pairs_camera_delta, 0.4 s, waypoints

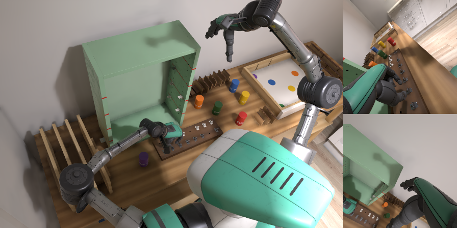R 150 -214 866, -10 57 81, -46 -75 47, 96, tips 15 -12 123, 21 106 124, 4 106 125, -13 107 122, -28 104 102. L 9 129 1208, -5 56 83, -86 39 -32, 9, tips 15 -30 125, 15 -64 125, 6 -43 74, -10 -40 66, -21 -39 60. Base. Camera 1126, 10 -57 -81

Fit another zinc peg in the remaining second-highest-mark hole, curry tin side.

R: position x=+0 y=+0 z=+0 | L: position x=-3 y=+6 z=+9 grip=+1 thumb thumb_x=+0 thumb_y=+0 thumb_z=+0 index index_x=+0 index_y=+0 index_z=+0 middle middle_x=+0 middle_y=+0 middle_z=-1 ring ring_x=+0 ring_y=+0 ring_z=+0 little little_x=+0 little_y=+0 little_z=+0 | base forward=+0 left=+0 turn_left=+0.0
